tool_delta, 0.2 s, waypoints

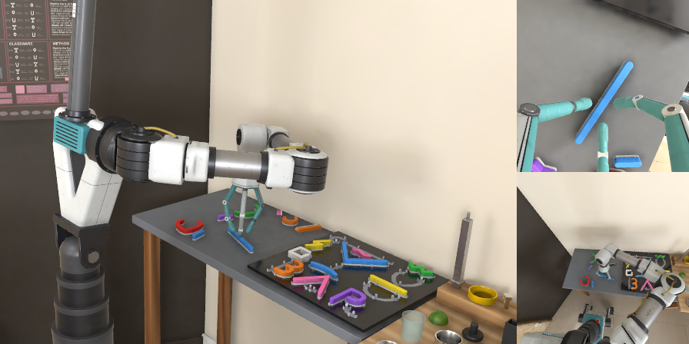R -16 795 1773, -6 100 -1, -87 -6 -48, 36, tips 0 -25 200, 21 12 199, -21 12 200. Base. Camera 833, 2 32 95, 100 -5 0

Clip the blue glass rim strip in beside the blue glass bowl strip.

R499500503506502504501t500499499i500501500m500500500 B500500500
